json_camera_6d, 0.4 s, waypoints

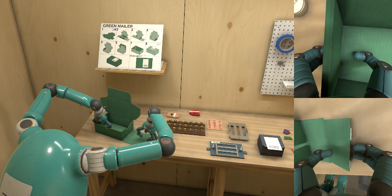R -12 261 1681, -23 74 63, 84 48 -26, 46, tips 0 -32 129, 12 30 130, -12 31 131. L -297 196 1838, 9 64 76, 89 29 -35, 46, tips 0 32 129, 12 -30 130, -12 -31 131. Base. Camera 1863, -2 -88 -47
{"right": {"position": [-0.012, 0.261, 1.681], "rotation": [0.490, -0.469, 0.735, 0.841, 0.477, -0.257], "gripper": 0.046, "thumb": [0.000, -0.032, 0.129], "index": [0.012, 0.030, 0.130], "middle": [-0.012, 0.031, 0.131]}, "left": {"position": [-0.297, 0.196, 1.838], "rotation": [0.443, -0.710, 0.548, 0.892, 0.289, -0.346], "gripper": 0.046, "thumb": [0.000, 0.032, 0.129], "index": [0.012, -0.030, 0.130], "middle": [-0.012, -0.031, 0.131]}, "base": [0.000, 0.000, 0.000]}

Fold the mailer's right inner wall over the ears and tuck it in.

{"right": {"position": [-0.037, 0.248, 1.691], "rotation": [0.485, -0.503, 0.716, 0.823, 0.540, -0.179], "gripper": 0.046, "thumb": [0.000, -0.033, 0.130], "index": [0.012, 0.031, 0.130], "middle": [-0.012, 0.031, 0.131]}, "left": {"position": [-0.297, 0.210, 1.846], "rotation": [0.454, -0.698, 0.554, 0.890, 0.319, -0.326], "gripper": 0.060, "thumb": [0.000, 0.047, 0.135], "index": [0.012, -0.030, 0.130], "middle": [-0.012, -0.031, 0.130]}, "base": [0.000, 0.000, 0.000]}
